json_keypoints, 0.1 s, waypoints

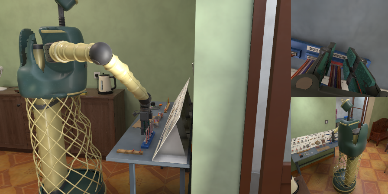R 651 -266 54, -1 1 -100, 16 99 1, 29. Base. Camera 745 -1822 675, -5 97 -24, 100 5 -2
{"arm": {"points": [651.9, -267.3, 174.0, 646.7, -290.5, 53.9, 654.8, -242.3, 54.1]}, "base": [0.0, 0.0, 0.000]}

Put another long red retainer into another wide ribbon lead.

{"arm": {"points": [657.5, -267.9, 173.6, 653.3, -286.3, 53.4, 660.2, -246.8, 53.8]}}
